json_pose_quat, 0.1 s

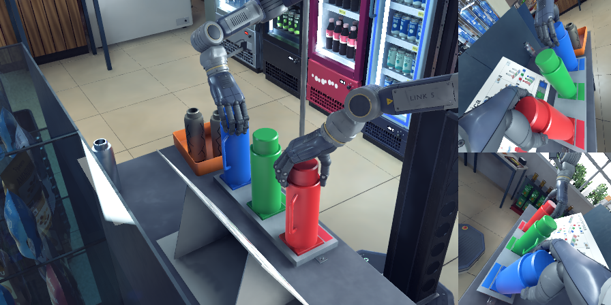R 472 -189 205, 0 0 -100, 3 100 0, 67, tips 14 5 125, 22 88 125, 4 88 125, -12 82 122, -27 83 109. L 455 112 206, 0 0 -100, -71 70 0, 67, tips 15 -8 125, 21 -91 125, 3 -91 125, -12 -84 122, -27 -85 109. Base. Camera 955 801 844, -35 -75 -55, -89 45 -6
{"right": {"position": [0.472, -0.189, 0.205], "rotation": [0.000, -0.017, -1.000, 0.000], "gripper": 0.067, "thumb": [0.014, 0.005, 0.125], "index": [0.022, 0.088, 0.125], "middle": [0.004, 0.088, 0.125], "ring": [-0.012, 0.082, 0.122], "little": [-0.027, 0.083, 0.109]}, "left": {"position": [0.455, 0.112, 0.206], "rotation": [0.003, -0.388, 0.922, 0.002], "gripper": 0.067, "thumb": [0.015, -0.008, 0.125], "index": [0.021, -0.091, 0.125], "middle": [0.003, -0.091, 0.125], "ring": [-0.012, -0.084, 0.122], "little": [-0.027, -0.085, 0.109]}, "base": [0.000, 0.000, 0.000]}

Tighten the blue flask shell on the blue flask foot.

{"right": {"position": [0.471, -0.189, 0.204], "rotation": [-0.001, -0.105, -0.994, 0.001], "gripper": 0.053, "thumb": [0.020, 0.057, 0.111], "index": [0.021, 0.056, 0.120], "middle": [0.005, 0.068, 0.122]}, "left": {"position": [0.456, 0.110, 0.205], "rotation": [-0.001, -0.299, 0.954, 0.000], "gripper": 0.053, "thumb": [0.019, -0.060, 0.109], "index": [0.020, -0.057, 0.121], "middle": [0.004, -0.072, 0.122]}}
